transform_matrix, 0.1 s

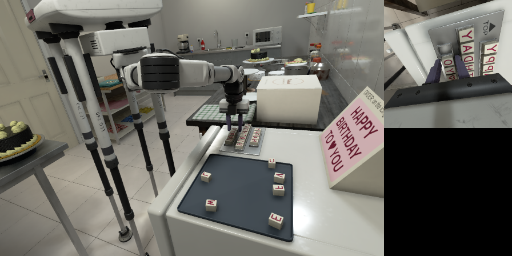R 541 232 30, 0 -1 -100, 93 37 -1, 34. Base. Camera 989 -406 409, -68 60 -42, 70 70 -12
matrix: -0.366 0.930 -0.004 0.541 0.930 0.366 -0.014 0.232 -0.012 -0.009 -1.000 0.030; gripper: 0.034
base: 0.000 0.000 0.000

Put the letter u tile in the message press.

matrix: -0.386 0.922 -0.004 0.544 0.922 0.386 -0.014 0.230 -0.012 -0.009 -1.000 0.046
